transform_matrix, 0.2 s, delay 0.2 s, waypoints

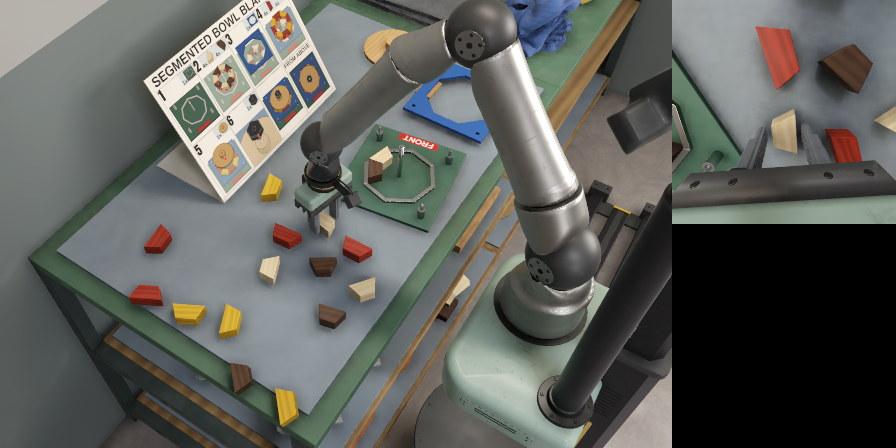R 485 31 34, 0 0 -100, 21 98 0, 44. Camera -18 739 1162, 34 -50 -80, -84 -55 -1
matrix: -0.978 0.207 0.000 0.485 0.207 0.978 -0.002 0.031 -0.001 -0.002 -1.000 0.034; gripper: 0.044

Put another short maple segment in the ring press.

matrix: -0.978 0.208 0.000 0.485 0.208 0.978 -0.002 0.031 -0.001 -0.002 -1.000 0.034; gripper: 0.018
